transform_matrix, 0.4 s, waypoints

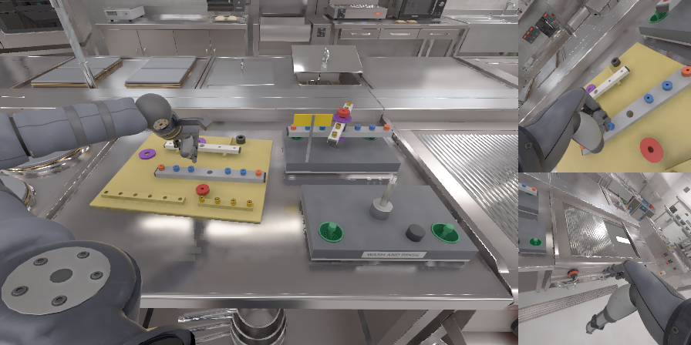R 457 -329 351, 0 0 -100, 100 0 0, 96, tips 15 -12 123, 21 106 124, 4 106 125, -13 107 122, -28 104 102. L 424 580 72, 0 0 -100, -84 -55 0, 0, tips 21 -44 80, 17 -48 124, 6 -44 75, -10 -40 66, -23 -38 59. Base. Head 41 39. Camera 113 56 500, 58 51 -64, 66 -75 0
right matrix: 0.000 1.000 0.001 0.457 1.000 0.000 0.001 -0.329 0.001 0.001 -1.000 0.351; gripper: 0.096; thumb: 0.015 -0.012 0.123; index: 0.021 0.106 0.124; middle: 0.004 0.106 0.125; ring: -0.013 0.107 0.122; little: -0.028 0.104 0.102
left matrix: 0.547 -0.837 -0.003 0.424 -0.837 -0.547 0.001 0.580 -0.002 0.002 -1.000 0.072; gripper: 0.000; thumb: 0.021 -0.044 0.080; index: 0.017 -0.048 0.124; middle: 0.006 -0.044 0.075; ring: -0.010 -0.040 0.066; little: -0.023 -0.038 0.059
base: 0.000 0.000 0.000
head: 0.723 0.689

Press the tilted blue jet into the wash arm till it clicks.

right matrix: 0.000 1.000 0.000 0.458 1.000 0.000 0.000 -0.329 0.000 0.000 -1.000 0.350
left matrix: 0.546 -0.838 -0.004 0.465 -0.838 -0.546 0.001 0.526 -0.003 0.003 -1.000 0.056; thumb: 0.022 -0.044 0.081; index: 0.017 -0.048 0.125; middle: 0.006 -0.043 0.075
